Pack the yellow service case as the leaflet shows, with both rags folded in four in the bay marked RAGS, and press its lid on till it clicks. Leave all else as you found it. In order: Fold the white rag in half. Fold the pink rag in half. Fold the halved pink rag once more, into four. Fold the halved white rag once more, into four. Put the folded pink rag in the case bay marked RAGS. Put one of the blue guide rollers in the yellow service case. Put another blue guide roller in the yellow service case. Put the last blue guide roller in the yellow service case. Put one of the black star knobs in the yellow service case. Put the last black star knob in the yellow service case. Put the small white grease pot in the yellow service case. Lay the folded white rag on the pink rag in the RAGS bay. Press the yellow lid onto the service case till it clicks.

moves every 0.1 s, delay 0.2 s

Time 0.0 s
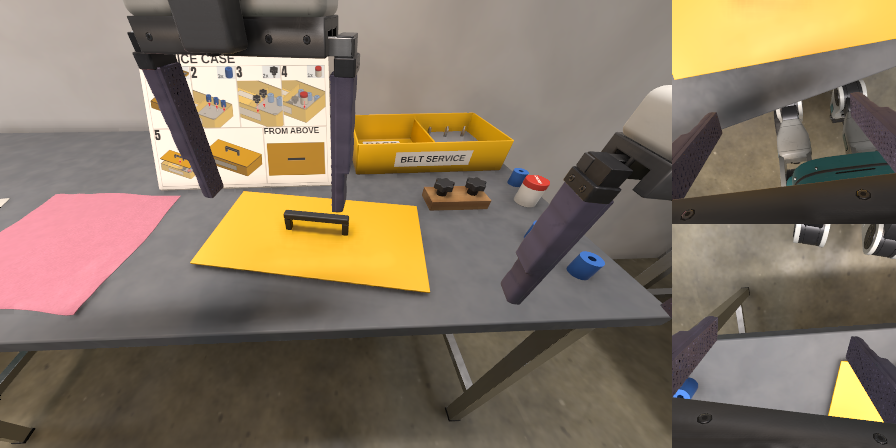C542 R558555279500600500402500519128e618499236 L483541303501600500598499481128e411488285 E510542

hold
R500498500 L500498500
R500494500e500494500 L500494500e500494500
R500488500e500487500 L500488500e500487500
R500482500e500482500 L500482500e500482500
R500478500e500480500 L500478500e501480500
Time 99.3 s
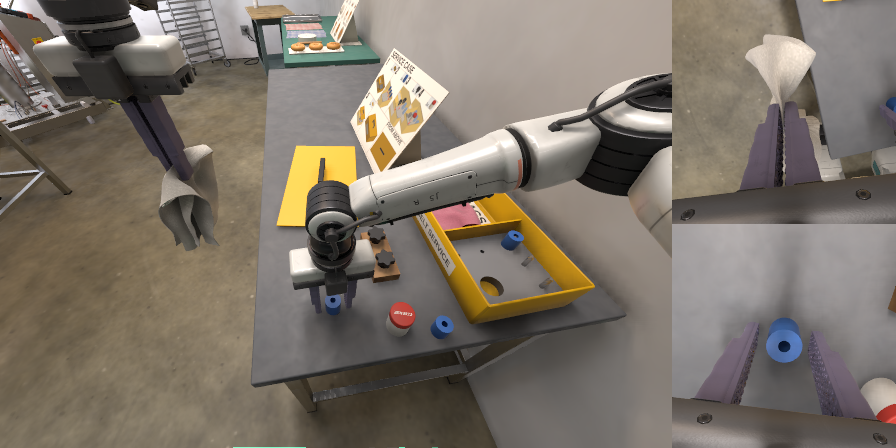C549 R497624303500600500599500517031e568530300 L438563330500600500600500504004e388506275 E500548

hold
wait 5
R500485500
R500469500
R501457500
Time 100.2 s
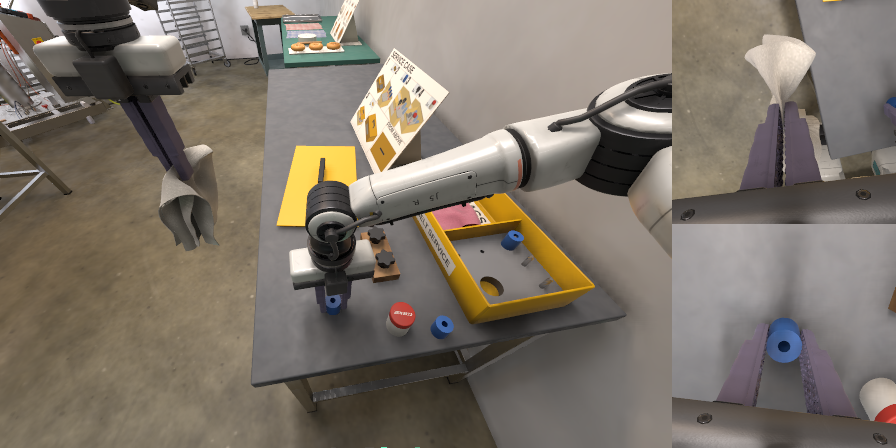C549 R497624303500600499599500517031e568529300 L438563330500600500600500504004e388506275 E500548

R502452500
R510458502500502500500
R521469504500504500500
R535483507500507500500
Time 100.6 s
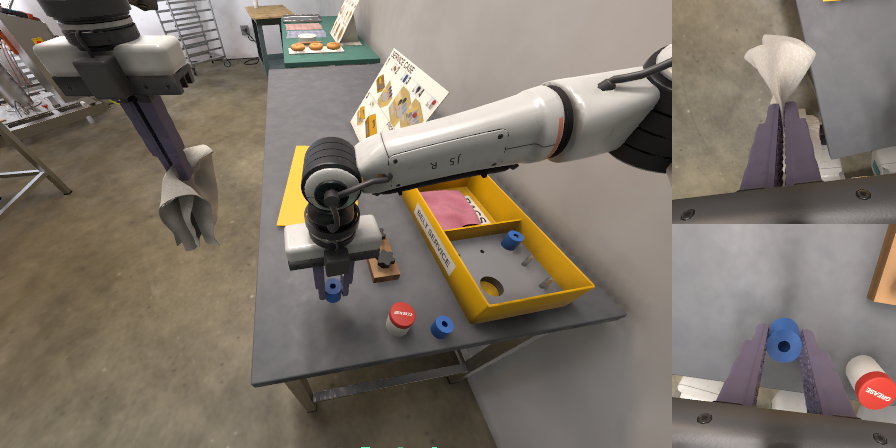C549 R498605303500600500599500517031e573519297 L438563330500600500600500504004e388506275 E500548

R546494510499510499500
R551500511499511499500e543498483
R552501511500511499500
R551500510500511500500
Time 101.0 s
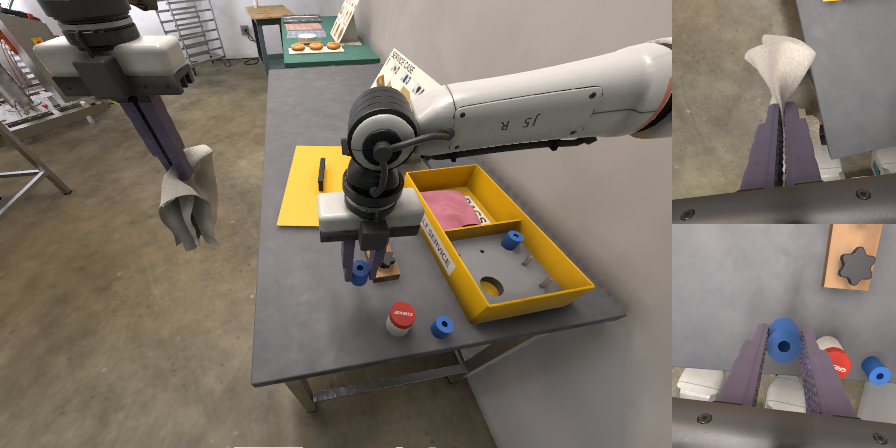C549 R518598307500600500600500502031e590517291 L438563329500600500600500504004e388506275 E500548

R551500510500511500500
R552500511500511499500
R552500511500510499500
R551500511500510499500
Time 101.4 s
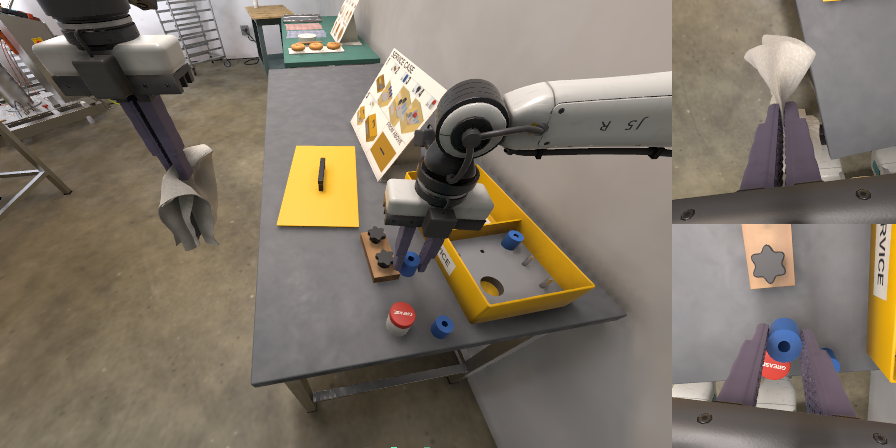C549 R538598311499600500599501488031e608519280 L438563330500600500600500504004e388506275 E500548

R551500511500511499500e526504473
R551500511500511499500
R551500511500511499500
R552500511500511499500
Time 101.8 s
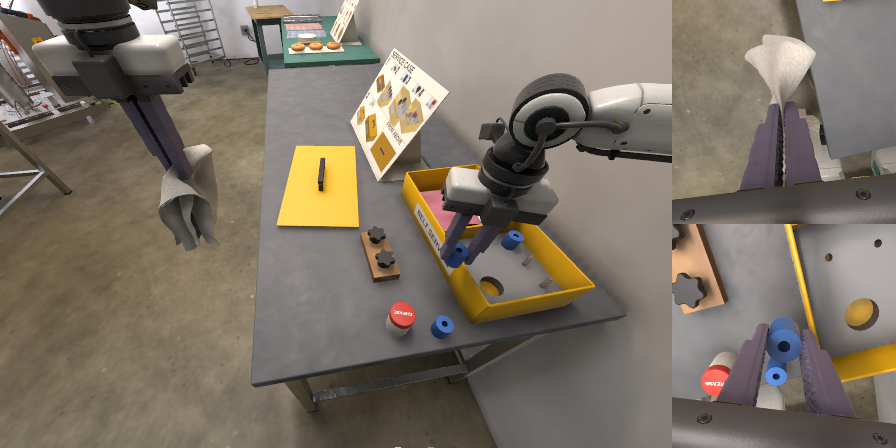C549 R560599316499600500596501472031e620522268 L438563330500600500600500504004e388506275 E500548

R552500511500511500500
R551500510500511499500
R551500511501511499500
R551499511501511499500e507502486
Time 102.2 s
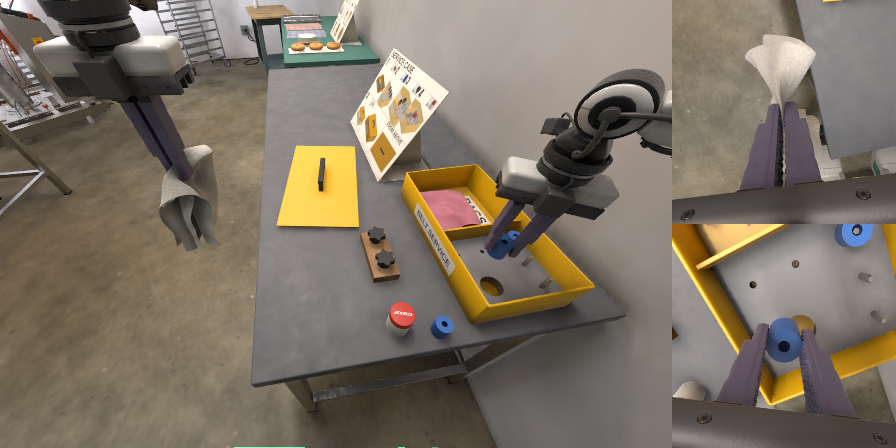C549 R586599321499600499589500454031e627526258 L438563330500600500600500504004e388506275 E500548

R548499510500510499500
R529500506500506499500
R510501502
hold
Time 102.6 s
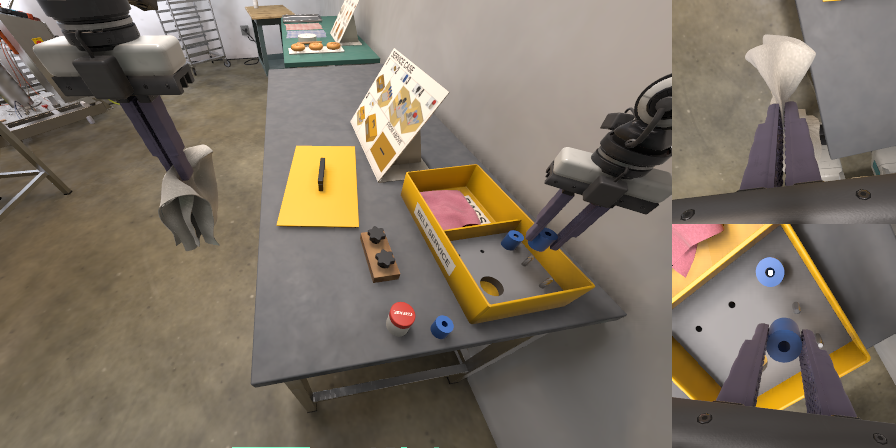C549 R604598324500600500582500443031e629527253 L438563330500600500600500504004e388506275 E500548

hold
hold
hold
R499515500
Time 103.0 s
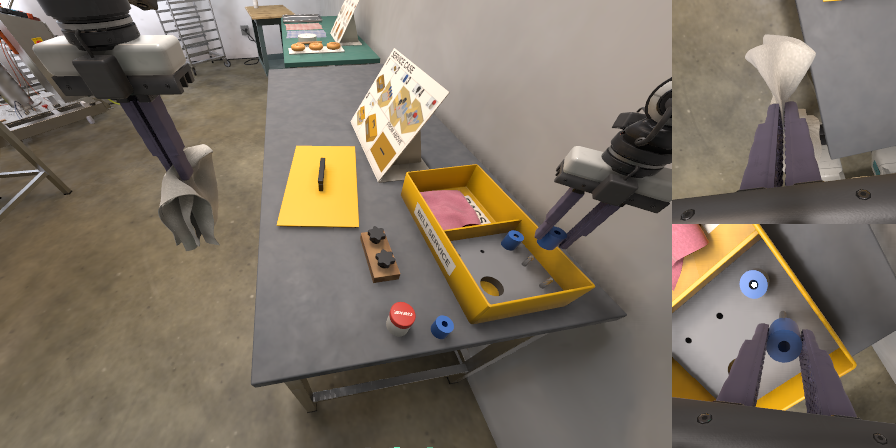C549 R605599324500600500582500442031e629528253 L438563330500600500600500504004e388506275 E500548

R498529500
R499527500
R500518501
R500515500
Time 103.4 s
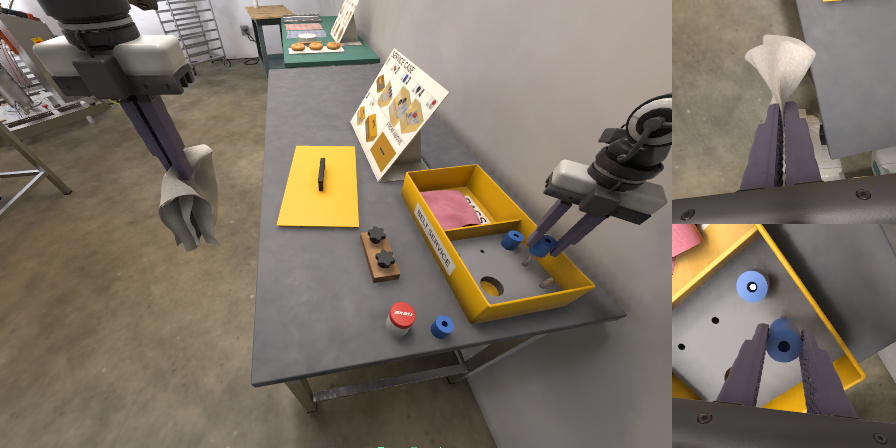C549 R605607324500600500582499442031e629530254 L438563329500600500600500504004e388506275 E500548

R500516500
R500519500
R500519500
R500512500
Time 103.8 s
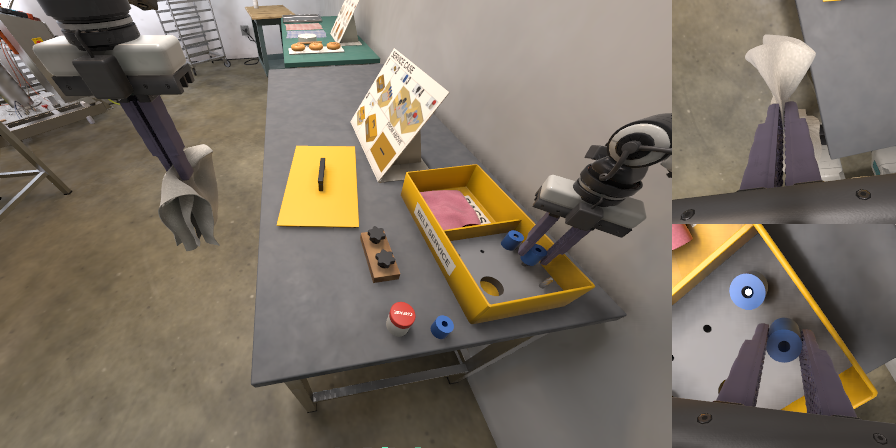C549 R605615324500600500582500442031e629532255 L438563330500600500600500504004e388506275 E500548

hold
hold
hold
R500502500500500501510
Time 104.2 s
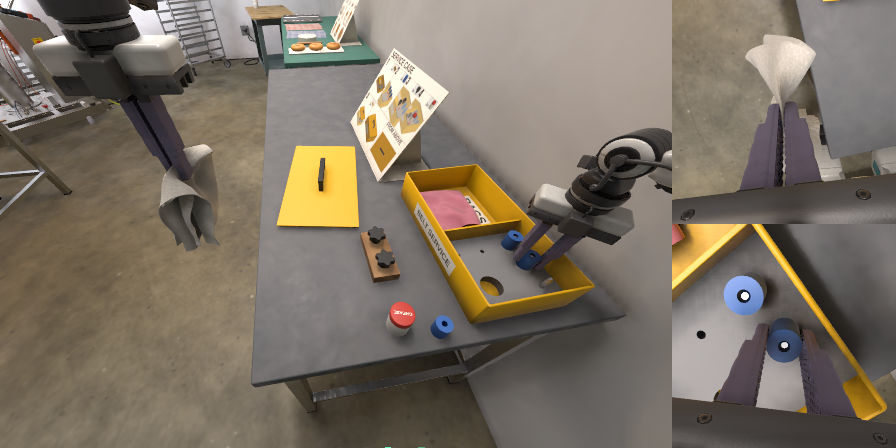C549 R605618324500600500582500442031e629533256 L438563330500600500600500504004e388506275 E500548

R500502500500500501506
R500501500500500500500
hold
hold
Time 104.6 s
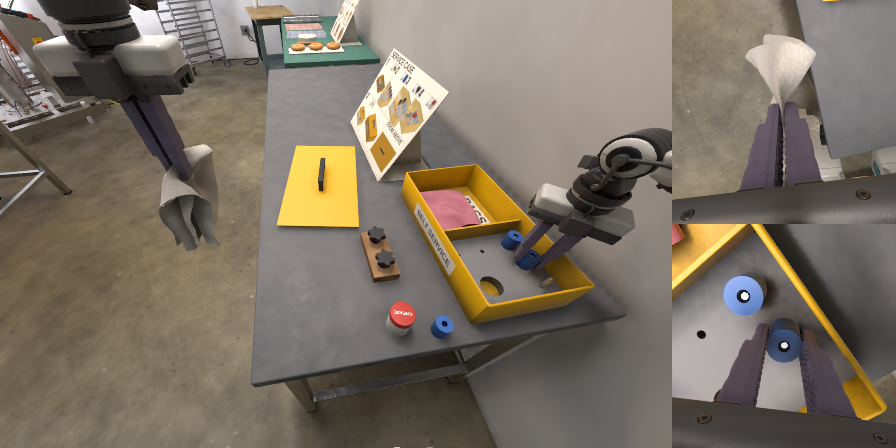C549 R605618324500600500582500442031e629533256 L438563330500600500600500504004e388506275 E500548

hold
R500498500
R500487500
R500474500
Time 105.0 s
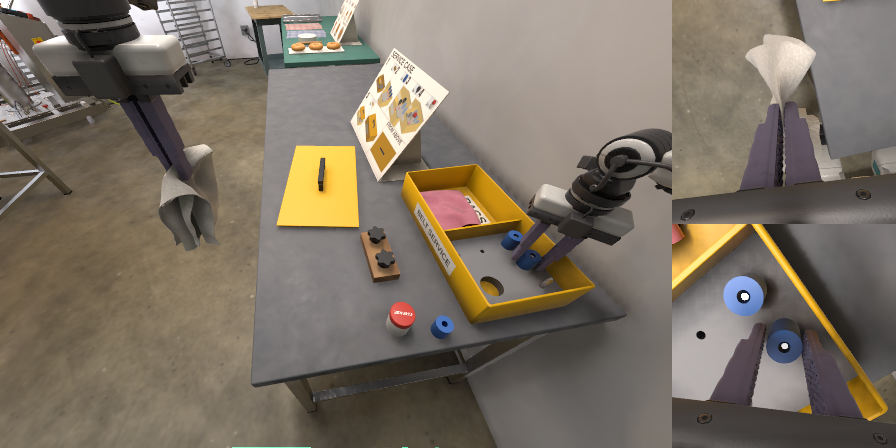C549 R605618324500600500582500442037e629533256 L438563330500600500600500504004e388506275 E500548

R499465499e501488495
R495464497500500500513
R482476489
R469491481
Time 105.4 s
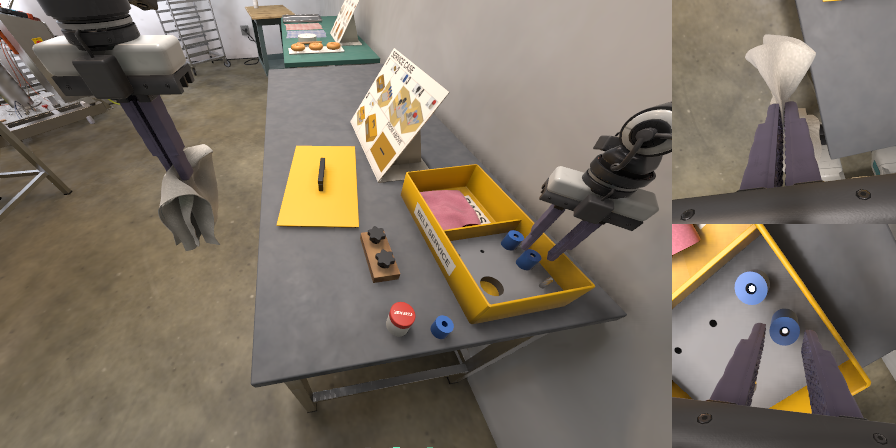C549 R603603323500600501582501442037e629529253 L438563330500600500600500504004e388506275 E500548

R462499476
R459502474
R458502474
R457502474
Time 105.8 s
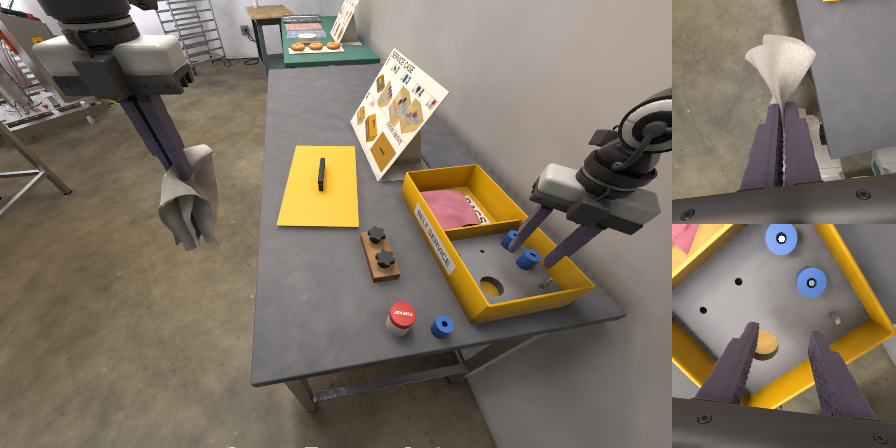C549 R588602314500600501582500442050e630528252 L438563330500600500600500504004e388506275 E500548

R457502474e494493511
R458502474
R458503474
R459507474
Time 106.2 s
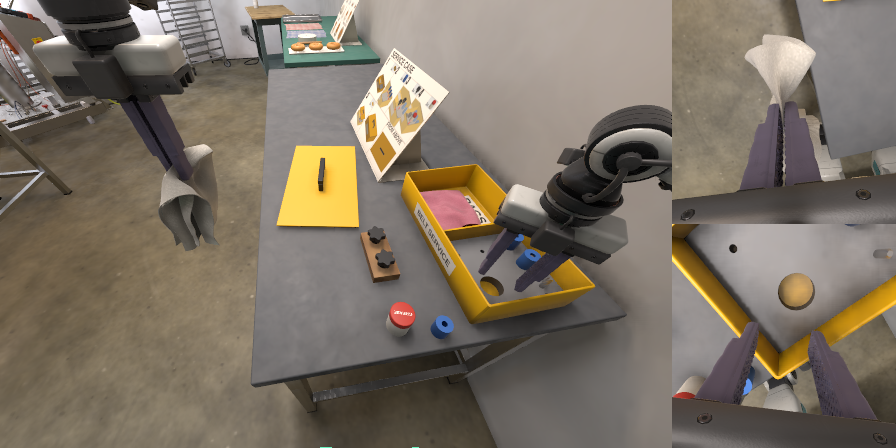C549 R567603302500600501582500442050e628526257 L438563330500600500600500504004e388506275 E500548

R459509475
R462509477e480494527
R476506485
hold
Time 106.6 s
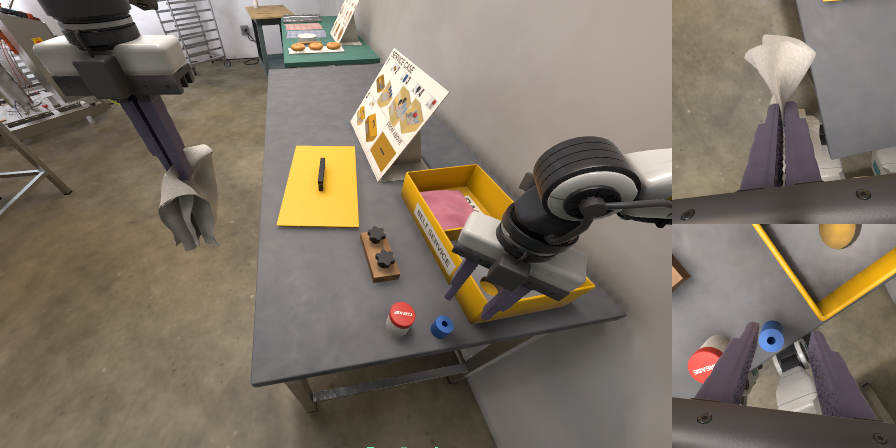C549 R552606292500600501582500442050e621524268 L438563330500600500600500504004e388506275 E500548

hold
hold
hold
hold
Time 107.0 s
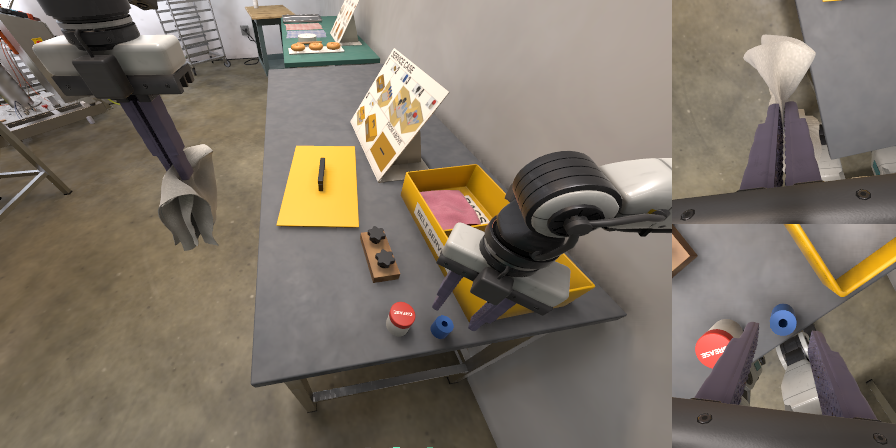C549 R550607291500600500582500442050e620524269 L438562330500600500600500504004e388506275 E500548

R499515500
R499530500
R499531500
R500526500
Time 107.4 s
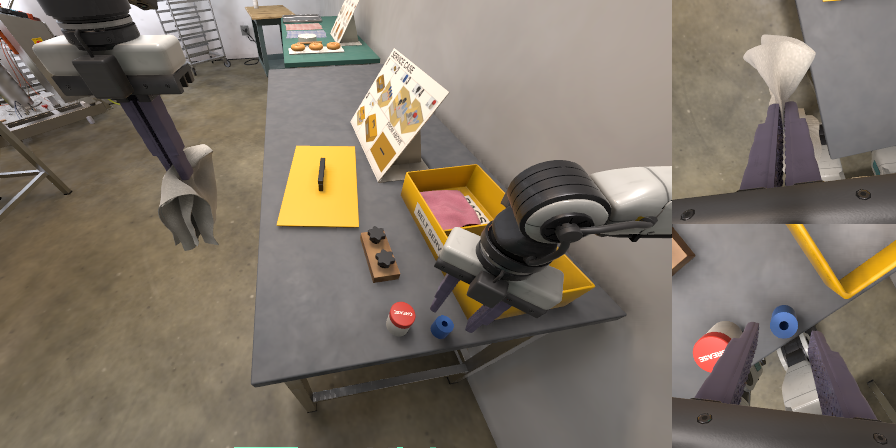C549 R549615291500600500582500442050e619526270 L438563330500600500600500504004e388506275 E500548

R500522499
R500519500e496506505
R500511500
R500503500
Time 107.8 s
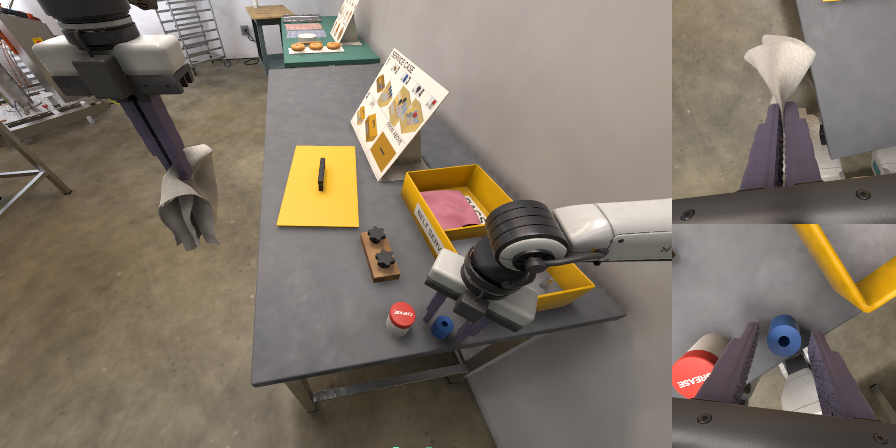C549 R549623291500600500582500442050e618531273 L438562330500600500600500504004e388506275 E500548

hold
R500500500500500500460
R500500500500500500460
R500500500500500500460
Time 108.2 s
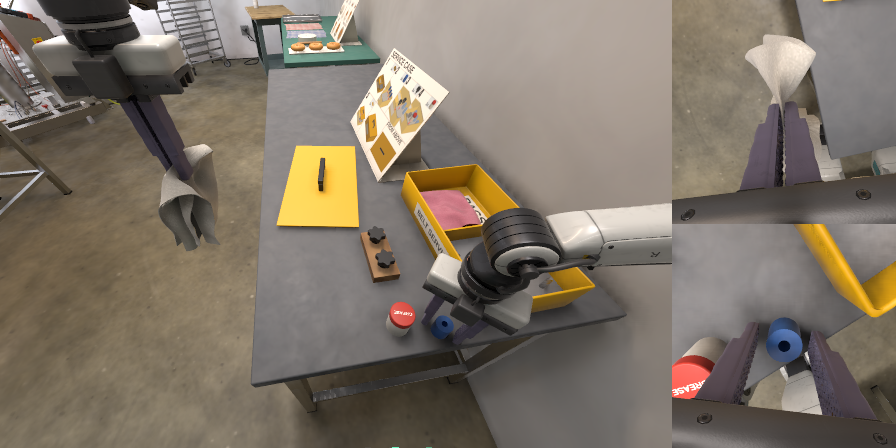C549 R549624291500600500582500442050e618531273 L438563330500600500600500504004e388506275 E500548

hold
R500500500500500500460
R500500500500500500490
R500500500500500500490
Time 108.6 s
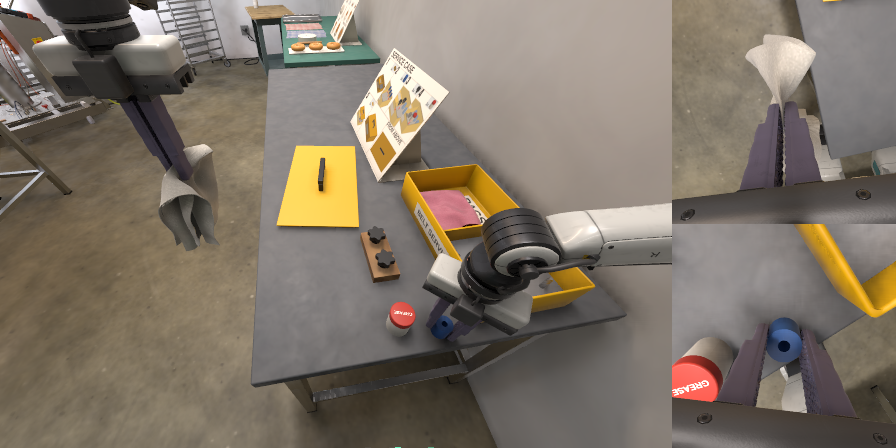C549 R549624291500600500582500442030e618531273 L438563330500600500600500504004e388506275 E500548

R500500500500500500490
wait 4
R500484500
R500467500
R500456500
R502452501499499500500
R511458504499496500500e507484484
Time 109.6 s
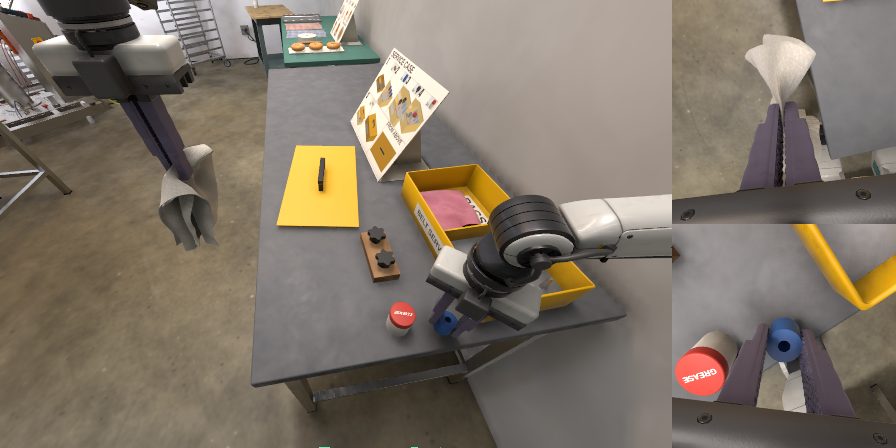C549 R549615291500600500582501442030e619526270 L438563330500600500600500504004e388506275 E500548

R521470507500492499500e514491478
R534485512500487500500e518504472
R543495516500483500500e519510469
R548500517500481499500
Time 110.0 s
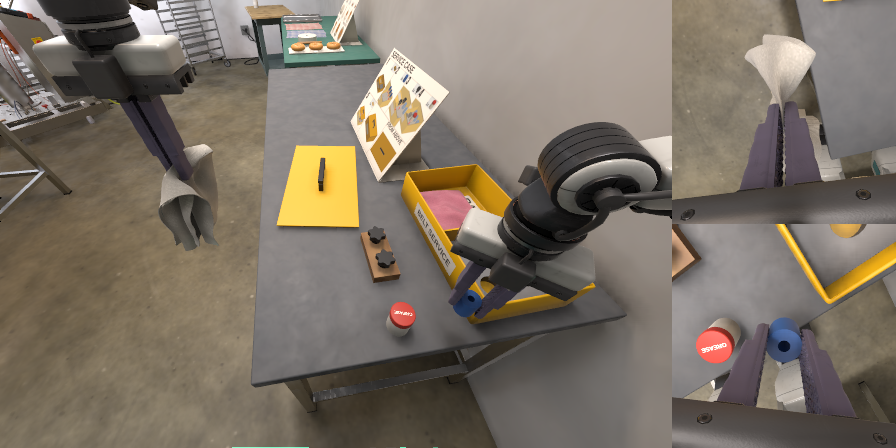C549 R556599293500600501587501450030e625523260 L438563330500600500600500504004e388506275 E500548

R548501517500481499500
R548501517500481499500
R548500517501481499500
R547500517501481499500
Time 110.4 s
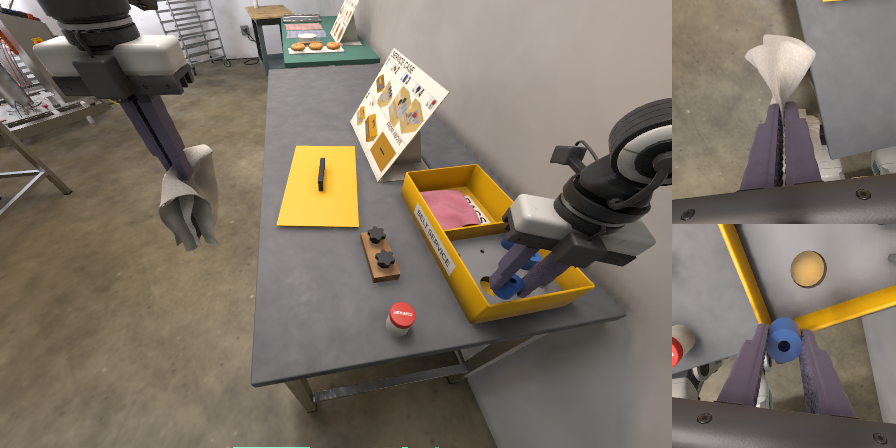C549 R579599301499600499598501479030e632529248 L438563330500600500600500504004e388506275 E500548

R547500517500481499500
R548500517500481499500
R545500515501482499500
R527500509501489500500
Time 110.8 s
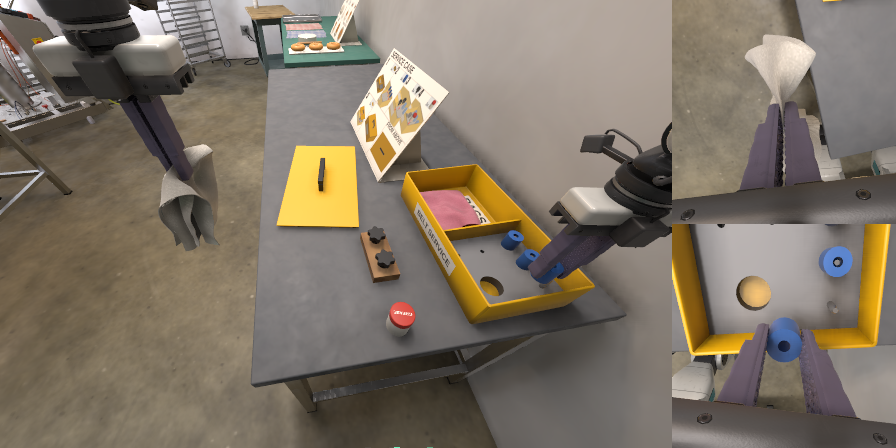C549 R600599308500600499600500508030e634532241 L438563330500600500600500504004e388506275 E500548

R509500503
R500499501500499499500
hold
hold
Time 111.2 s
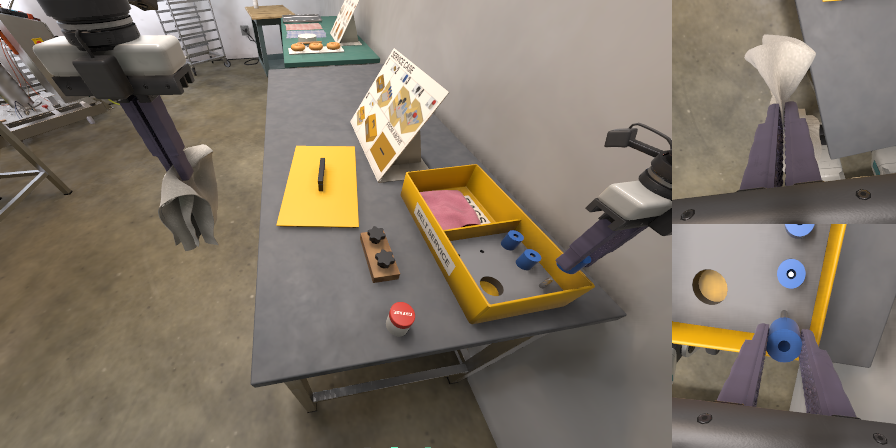C549 R607599311500600500598500518030e634533240 L438563330500600500600500504004e388506275 E500548

hold
hold
hold
hold
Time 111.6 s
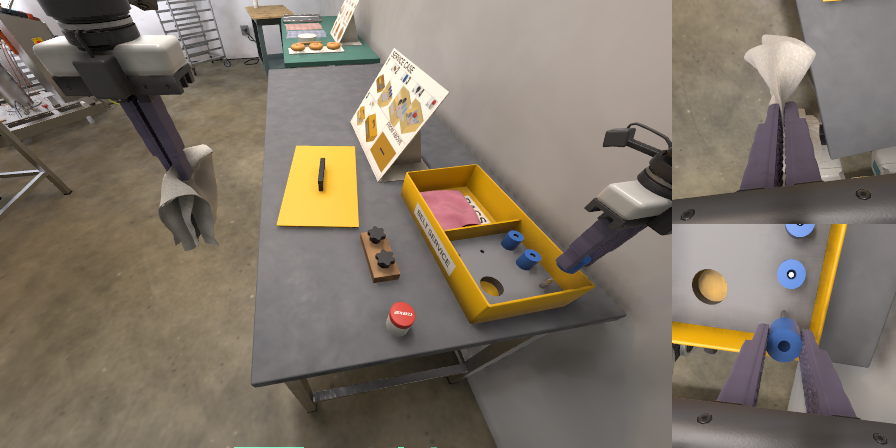C549 R607598311500600500598500518030e634532241 L438563330500600500600500504004e388506275 E500548

R500516500
R500530500
R500527500
R500518500e499499501
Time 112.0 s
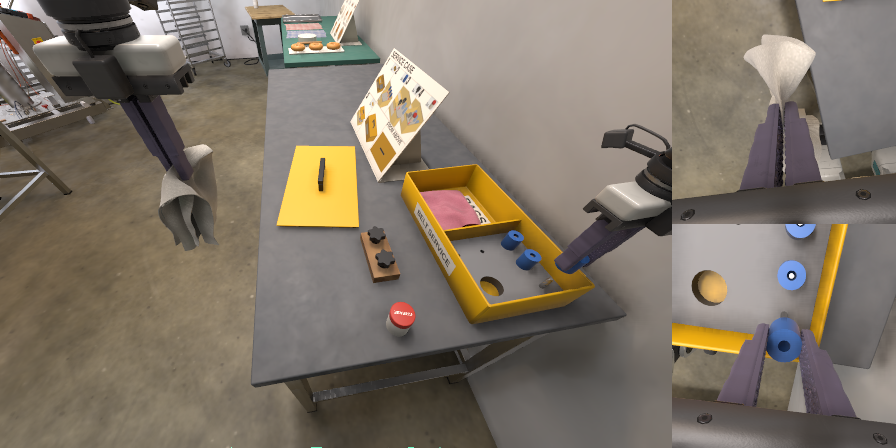C549 R607603311500600500598500518030e634534241 L438563330500600500600500504004e388506275 E500548

R500515500
R500516500
R500519501
R500519501
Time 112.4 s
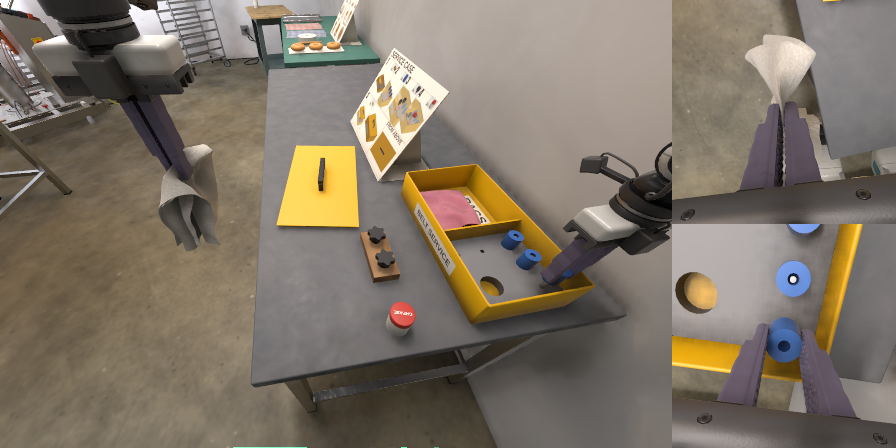C549 R607612311500600500598500518030e634534242 L438562330500600500600500504004e388506275 E500548

R500512500
hold
hold
hold
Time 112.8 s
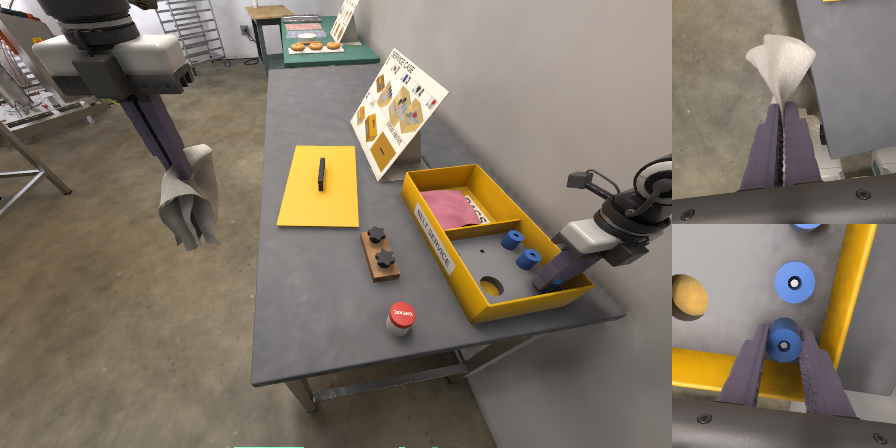C549 R607618311500600500598500518030e634534242 L438562330500600500600500504004e388506275 E500548

R500502500500501500510
R500502500500501500507
R500502500500500500500
hold
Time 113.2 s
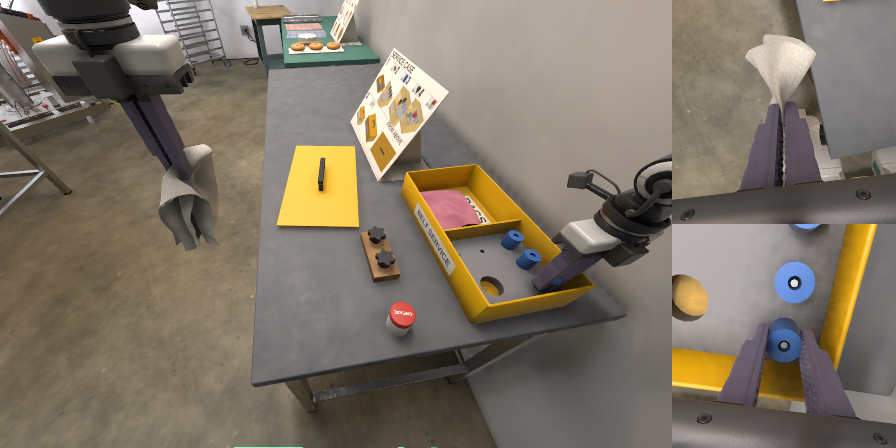C549 R607618311500600500599500517030e634534243 L438562330500600500600500504004e388506275 E500548

R500498500
R500486500
R499474500
R498465500
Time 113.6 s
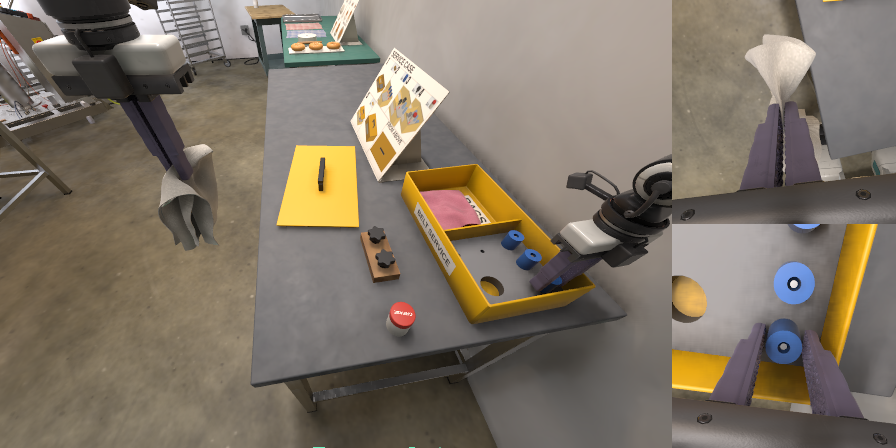C549 R607616311500600500599500517037e634534242 L438562329500600500600500504004e388506275 E500548

R493462503500500500519
R478474508
R464489514
R456497517e486484535
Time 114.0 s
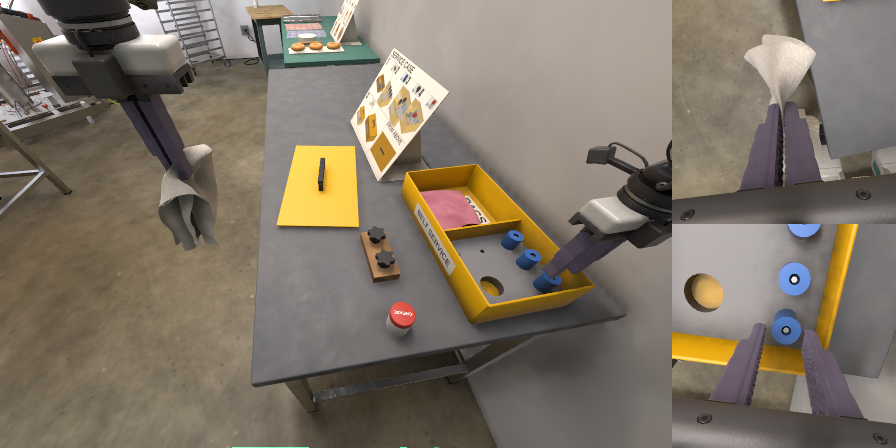C549 R605602312500600501599500517037e633532244 L438562330500600500600500504004e388506275 E500548

R453499518500501500500
R452500518
R452501517
R453500518
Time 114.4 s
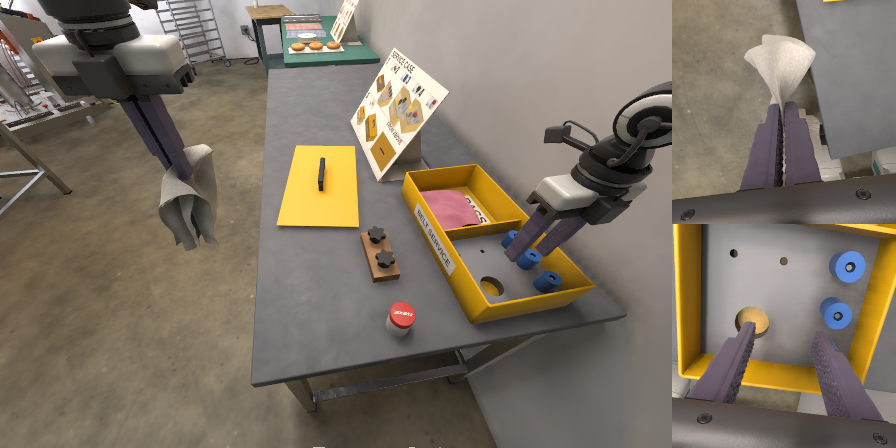C549 R585601319501600500599499516056e626526260 L438563330500600500600500504004e388506275 E500548

R453500518
R452500518500501501500
R452500518e467493532
R453500518
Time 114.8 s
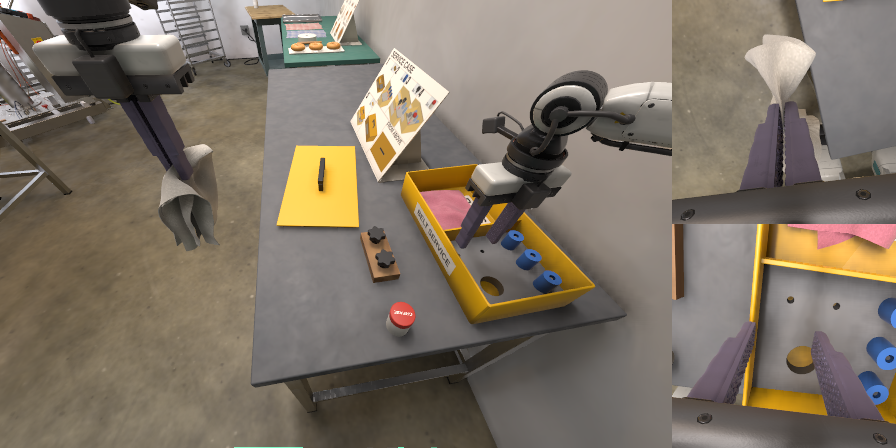C549 R564601327500600500599500516056e614523276 L438562330500600500600500504004e388506275 E500548

R453499518501500500500
R453500518
R453500518
R453500518501501501500
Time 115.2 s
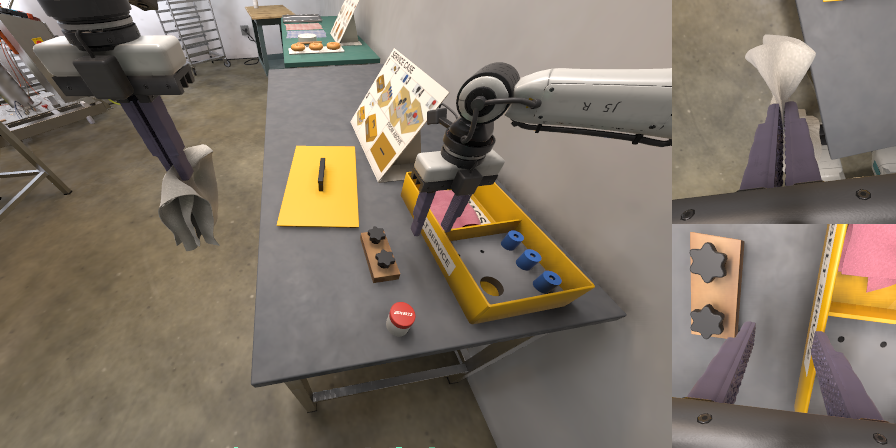C549 R541601337501600500599500515056e597522289 L438563330500600500600500504004e388506275 E500548

R456500516
R473500510
R491500504500500500500
hold
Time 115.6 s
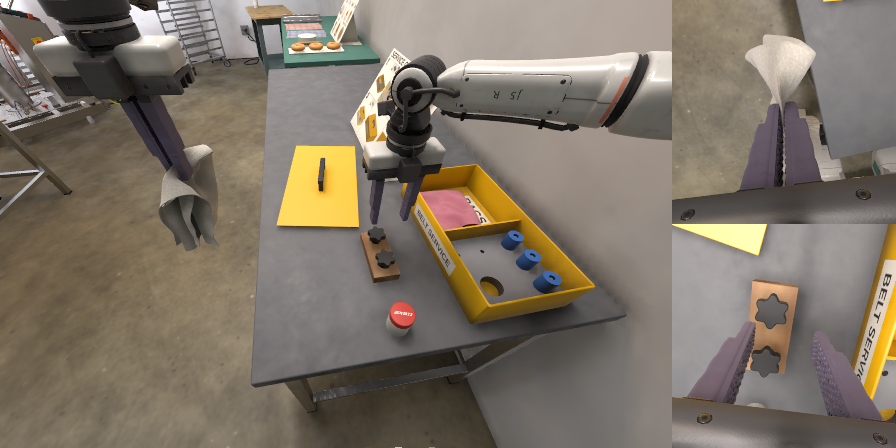C549 R524601343500600500599500515056e581523296 L438563329500600500600500504004e388506275 E500548

hold
hold
R500515499
R500530499
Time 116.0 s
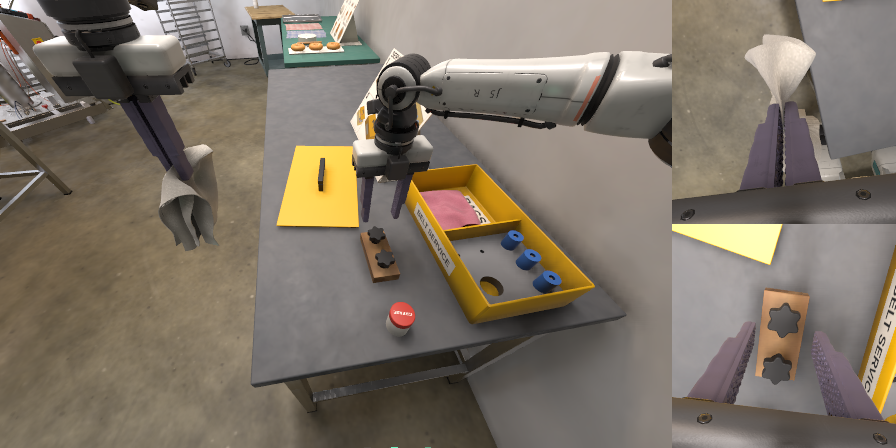C549 R523601343500600500599500514056e581523296 L438563330500600500600500504004e388506275 E500548

R501532499500499500500
R500525500
R500521500e499508501
R500519500e498506501
